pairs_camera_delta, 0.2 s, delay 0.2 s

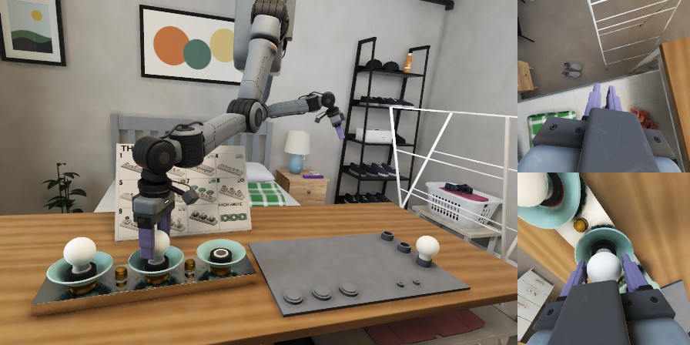R -232 163 660, -8 96 26, 14 -25 96, 64. L 439 -195 1553, 42 85 32, -13 40 -91, 14. Base. Camera 446, 8 -96 -26

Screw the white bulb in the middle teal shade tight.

R: position x=+0 y=+0 z=-1 rotation rx=+3.4 ry=-46.5 rz=-12.4 | L: position x=+0 y=+0 z=+0 | base forward=+0 left=+0 turn_left=+0.0
